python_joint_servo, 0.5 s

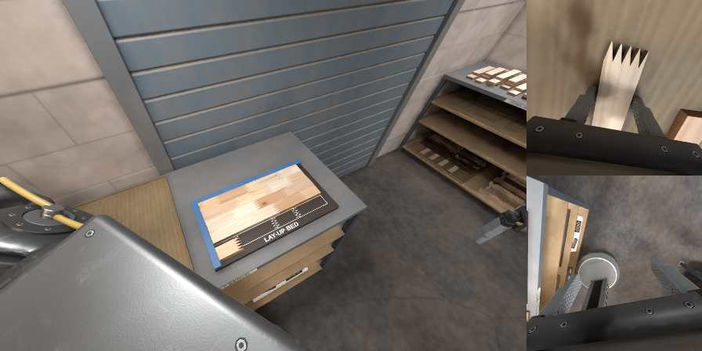R joints 120 42 -122 108 -73 18 152, 507 -330 339, 0 0 -100, 0 -100 0, 110. L joints 43 95 -135 110 2 -16 -36, 43 580 22, 0 0 -100, 85 -52 0, 58. Torso joints 906. Base. Head 29 49. Camera 120 39 750, 58 32 -75, 48 -88 0
right.servo_j([2.095, 0.729, -2.129, 1.880, -1.271, 0.307, 2.660])
right.gripper.move(0.110)
left.servo_j([0.746, 1.663, -2.352, 1.927, 0.036, -0.284, -0.625])
left.gripper.move(0.058)
torso.move(0.906)
base.move(0.000, 0.000, 0.000)
head.move(0.502, 0.847)

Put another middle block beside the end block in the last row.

right.servo_j([2.096, 0.729, -2.129, 1.881, -1.272, 0.307, 2.660])
left.servo_j([0.701, 1.656, -2.317, 1.924, 0.047, -0.285, -0.620])
left.gripper.move(0.036)
